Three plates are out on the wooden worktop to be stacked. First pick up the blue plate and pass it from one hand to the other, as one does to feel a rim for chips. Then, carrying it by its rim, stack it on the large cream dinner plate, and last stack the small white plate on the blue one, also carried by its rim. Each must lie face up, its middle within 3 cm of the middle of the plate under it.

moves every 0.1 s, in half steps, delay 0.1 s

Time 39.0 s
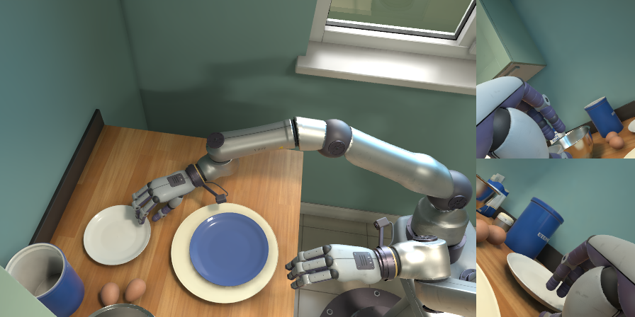C553 R449740379445578471431438463028t517530636i524574638m506574638r486574634 L537697327425566497564575517025t517469637i524428638m505428638r486427633

R500498500t499498501
hold
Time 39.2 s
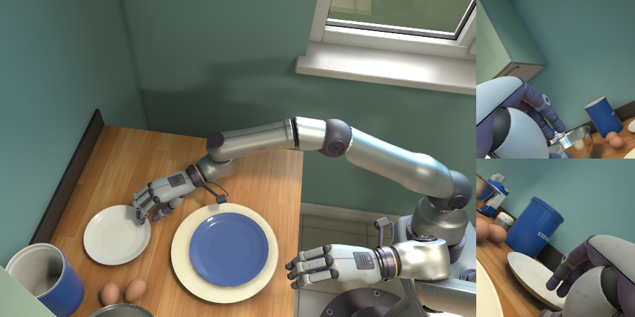C553 R450741379445578471431438464026t517532636i524574638m506574638r486574634 L537697327425566497564575517025t517469637i524428638m506428638r486427633

Rt499497502
Rt500499501
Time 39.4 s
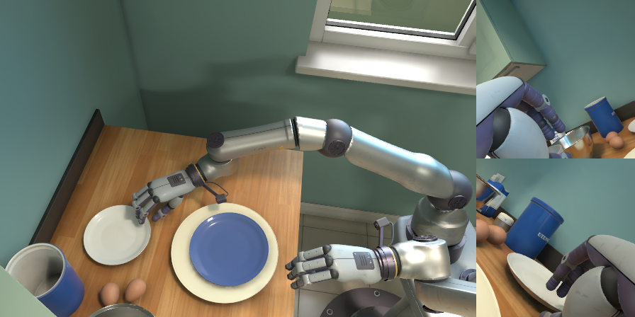C553 R450740379445578471431438463028t516530637i524574638m506574638r486574634 L537697327425566497564575517025t517469637i524428638m505428638r486427633

hold
R498502500t500498500
R496502498
R490500495
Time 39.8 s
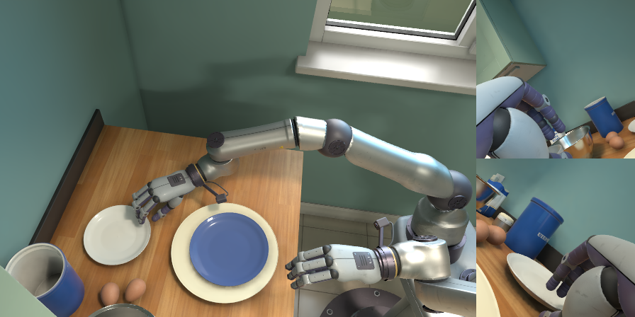C553 R450740379445578471431438463027t517530637i524574638m506574638r486574634 L537697327425566497564575517025t517469637i524428638m506428638r486427633

R483500491t500498500
R479500488
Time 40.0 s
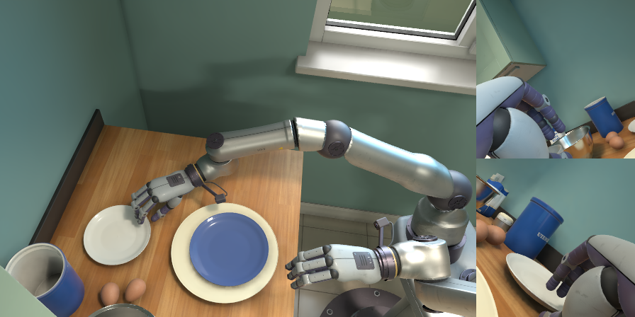C553 R449740378445578471431438463028t517529637i524574638m506574638r486574634 L537697327425566497564575517025t517469637i524428638m505428638r486427633

R479500488
R483500489
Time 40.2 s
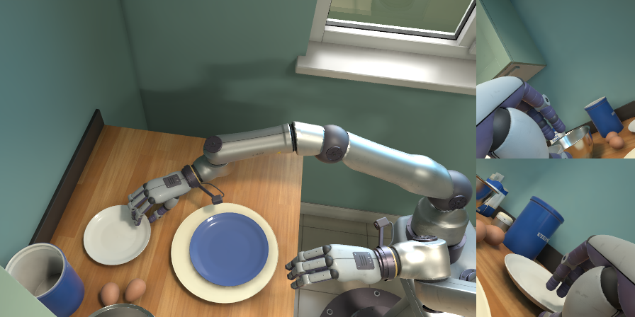C553 R447740377445579471431438463028t517529637i524574638m506574638r486574634 L537697327425566497564575517025t517469637i524428638m505428638r486427633

R488500495
R492502497
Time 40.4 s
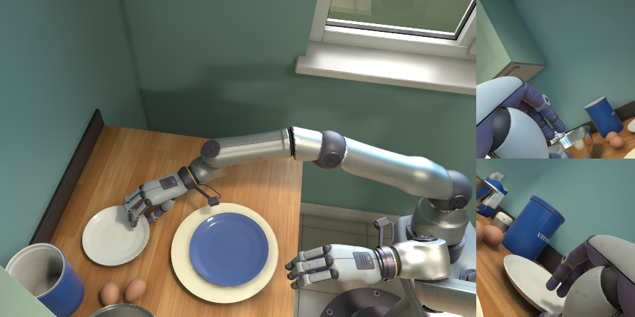C553 R445740376446579471431438463029t517528637i524574638m505574638r486574634 L537697327425566497564575517025t517469637i524428638m506428638r486427633

hold
Rt499499500
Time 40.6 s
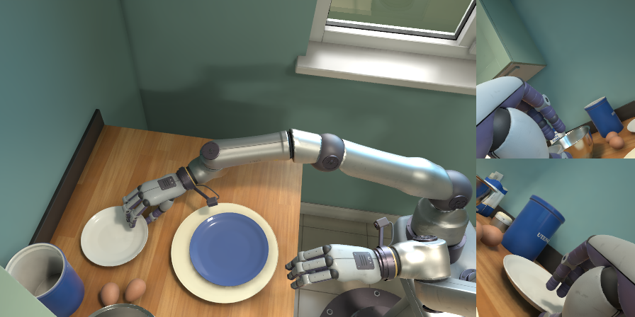C553 R444740376445578471431438463029t517528637i524574638m505574638r486574634 L537697327425566497564575517025t517469637i524428638m505428638r486427633

hold
Rt499500500i500495500m500496500r500496500
R500504500t500501500i499494500m500495500r500495500
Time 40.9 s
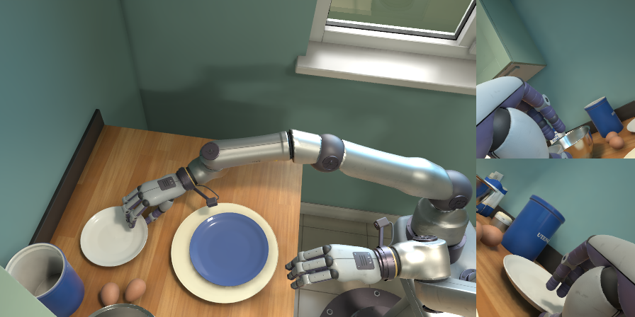C553 R444740375445578471431438463029t516528637i524574638m506574638r486574634 L537697327425566497564575517025t517469637i524428638m505428638r486427633

Ri499493500m500495500r500495500
R500506500i499493500m500495500r500495500
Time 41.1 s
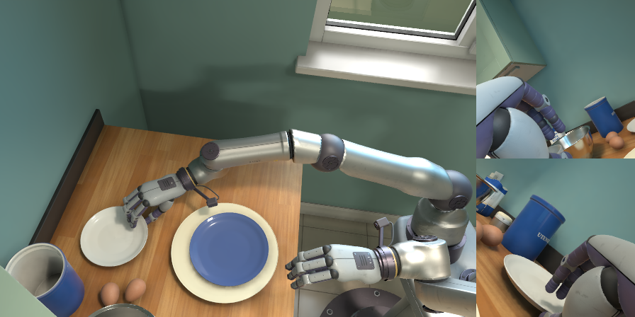C553 R444740376445578471431438463024t516529637i524569638m505570638r486570634 L537697327425566497564575517025t517469637i524428638m505428638r486427633

R500506500i499494500m500495500r500495500
R502506502i499493499m500495500r500495500
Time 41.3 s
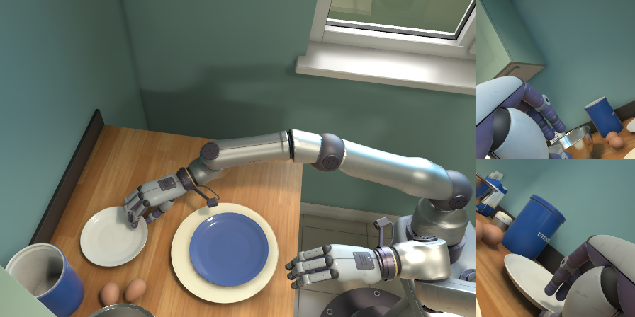C553 R444740376445578471431438463019t516531637i524565638m506568638r487568634 L537697327425566497564575517025t517469637i524428638m506428638r486427633

R502508502i499493500m500495500r500495500
R502508502i499494500m500495500r500495500
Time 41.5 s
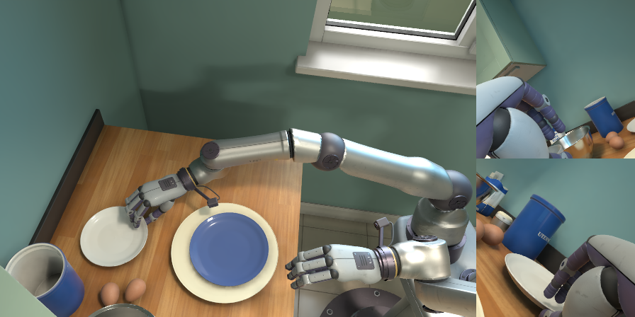C553 R445741376445578471431438463014t517532636i523561638m506564638r487565634 L537697327425566497564575517025t517469637i524428638m506428638r486427633

Rm500495500r500495500
R500504500m500495500r500495500
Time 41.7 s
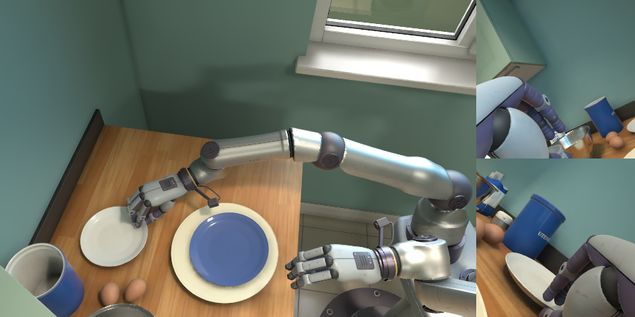C553 R445741376445578471431438463009t517534636i523557638m506561638r487561634 L537697327425566497564575517025t517469637i524428638m506428638r486427633

Rt500499500i500498499m500500499r501494500
R498500498t501506499i500494498m500499499r501493500
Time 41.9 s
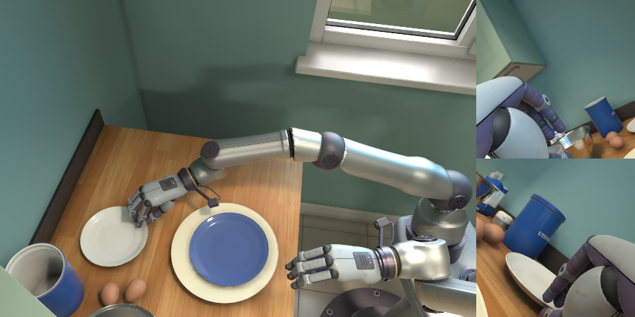C553 R445741376445578471431438463007t517534636i523556638m506558638r488558634 L537697327425566497564575517025t517469637i524428638m505428638r486427633

R496498498t502516495i499489495m500497497
R496496498t503525491i499485493m500493496r500495498
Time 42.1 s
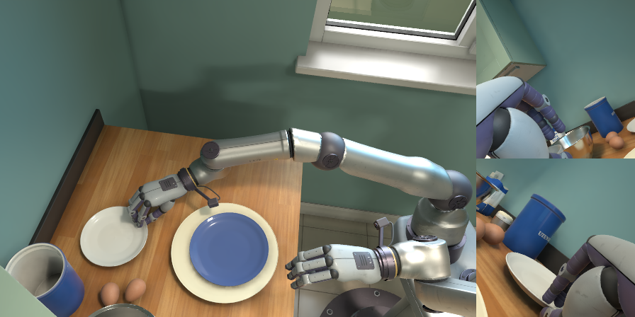C553 R445741376445578471431438463004t517535636i523553637m505559637r488555634 L537697327425566497564575517025t517469637i524428638m506428638r486427633

R498492500t502525491r500494497
R498490498i499486494m500495498r501493497
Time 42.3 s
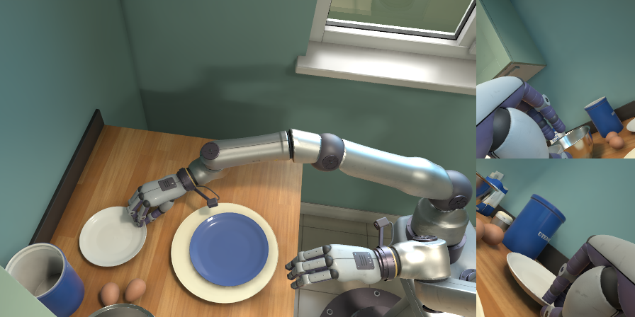C553 R444741376445578471431438463000t517537635i522552637m505554635r488555634 L537697327425566497564575517025t517469637i524428638m505428638r486427633

R496490498t502524491i499485494r500494497
R496490498t502524491i499484493
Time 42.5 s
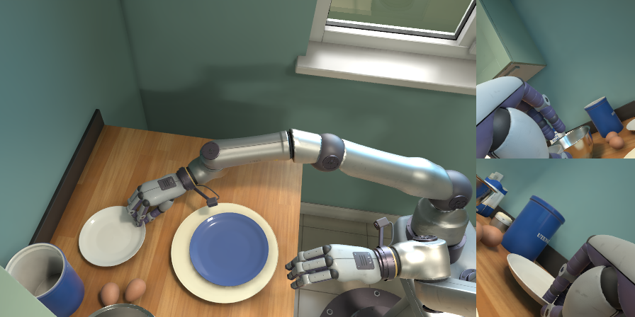C553 R444739375445578471431438463000t517538636i522552637m505553634r488554634 L537697327425566497564575517025t517469637i524428638m505428638r486427633

R498488500
R498484498
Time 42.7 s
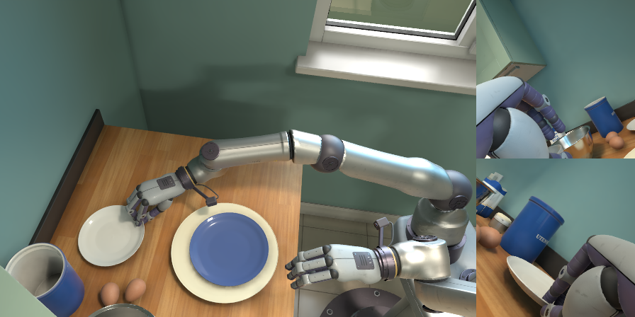C553 R444738375445578471431438463000t517537636i522551637m505553634r488554634 L537697327425566497564575517025t517469637i524428638m505428638r486427633

R498480500
R504474502
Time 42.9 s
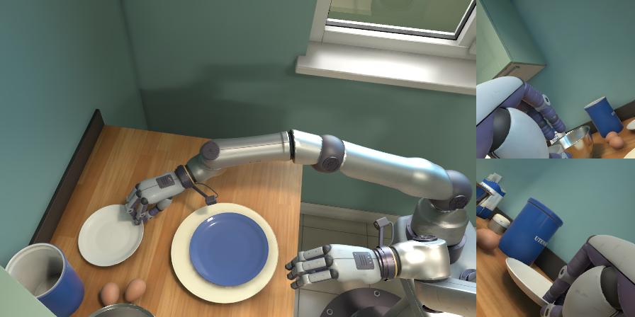C553 R443737375445578471431438463000t517537636i522551637m505553634r488553634 L537697327425566497564575517025t517469637i524428638m505428638r486427633

R510464505
R515452507
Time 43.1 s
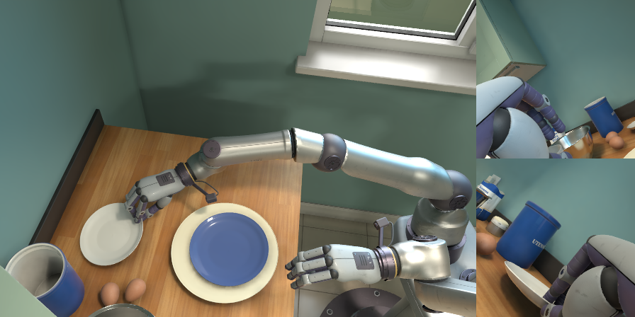C553 R444734375445578471431438463000t517538636i522551637m505553634r488553634 L537697327425566497564575517025t517469637i524428638m506428638r486427633

R517446511502500500500
R519438511
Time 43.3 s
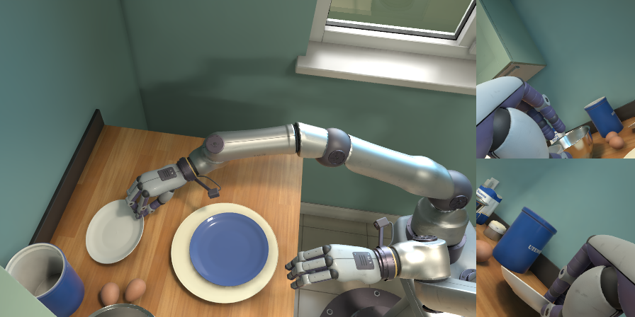C553 R445728376445578471431438463000t517538636i522551637m506553635r488553633 L537697327425566497564575517025t517469637i524428638m506428638r486427633

R521436510
R519438509m500496499r500497499
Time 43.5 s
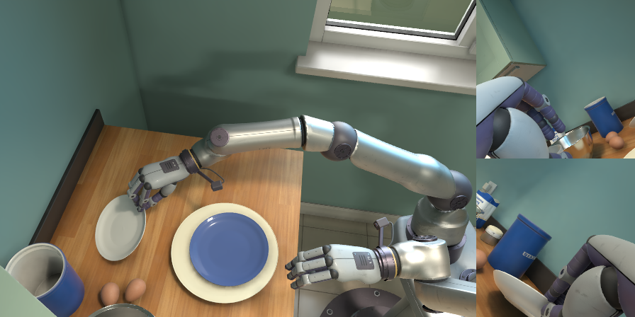C553 R448722378445579471431438463000t517538636i522552637m505554635r488553633 L537697327425566497564575517025t517469637i524428638m506428638r486427633

R517440507
R522440504500500502500m500493496r500499500
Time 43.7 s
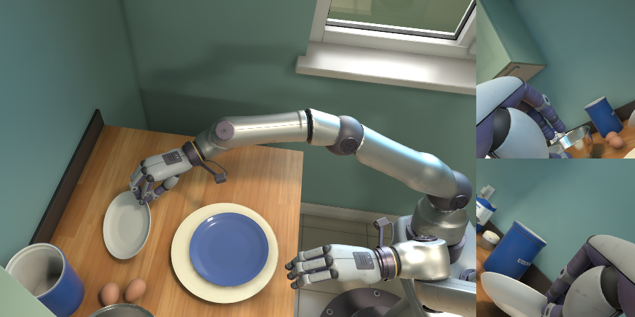C553 R449715378445579471431438463000t517538635i522552637m505556637r488551633 L537697327425566497564575517025t517469637i524428638m506428638r486427633

R532438503500498504500
R554450494500492502500
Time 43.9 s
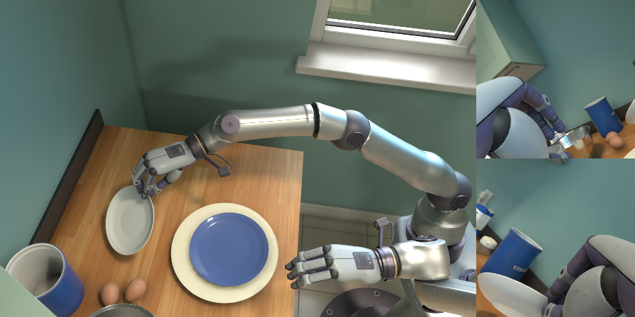C553 R452709379445578472431438463000t517538635i522551637m505555637r488551633 L537697327425566497564575517025t517469637i524428638m506428638r486427633

R575468482500486500500
R590484475502482498500
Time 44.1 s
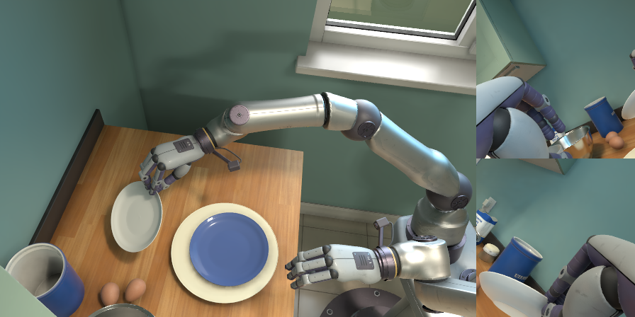C553 R459704378445578470433437460000t517538635i522551637m506555636r488551633 L537697327425566497564575517025t517469637i524428638m505428638r486427633

R598496472502480496500
R604502470500480496500m500492495
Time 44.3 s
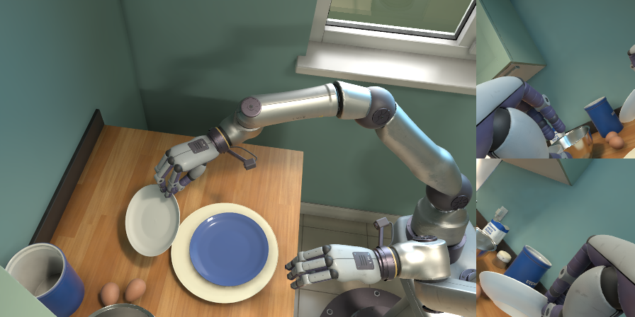C553 R469703375448579467435438455000t517538635i522551637m506555636r488551633 L537697327425566497564575517025t517469637i524428638m505428638r486427633

R600504470498482496500
R596504472498484498500
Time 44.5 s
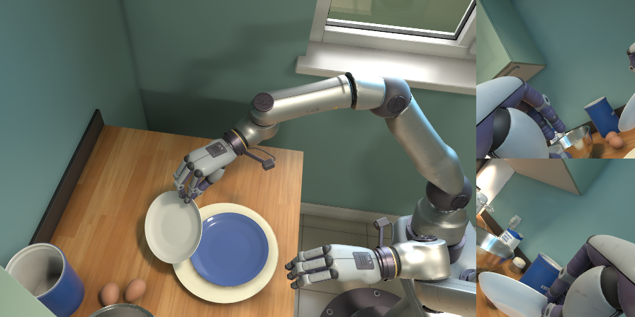C553 R480703371451579464438439451000t517538635i522551637m505555636r488551633 L537697327425566497564575517025t517469637i524428638m505428638r486427633

R590504473498486500500r500500501
R580504476498488500500
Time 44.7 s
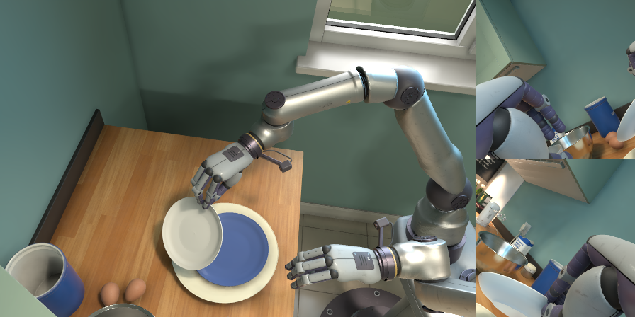C553 R490704368453579461440439448000t517538635i522551637m506555636r488551633 L537697327425566497564575517025t517469637i524428638m506428638r486427633

R567504481498490498500m500491494
R549502486
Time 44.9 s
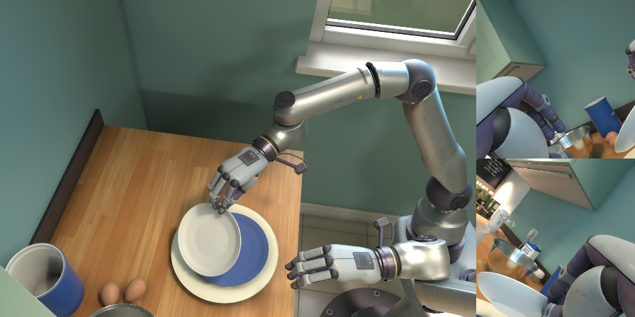C553 R499704366454579459442439446000t517538635i522551637m505555636r488551634 L537697327425566497564575517025t517469637i524428638m505428638r486427633

R535500489498494500500
R518500495
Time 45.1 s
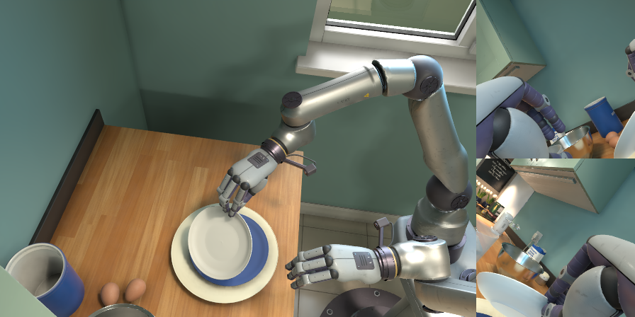C553 R504704364455579458443439445000t517538635i522551637m506555636r488551634 L537697327425566497564575517025t517469637i524428638m505428638r486427633

R506500500
hold
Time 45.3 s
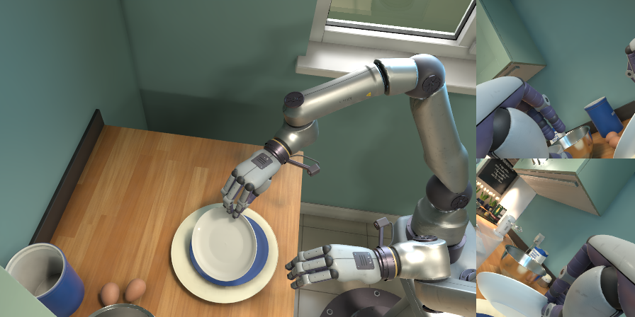C553 R505704364456579457444438444000t517538635i522551637m505555636r488551634 L537697327425566497564575517025t517469637i524428638m506428638r486427633

hold
R502512504
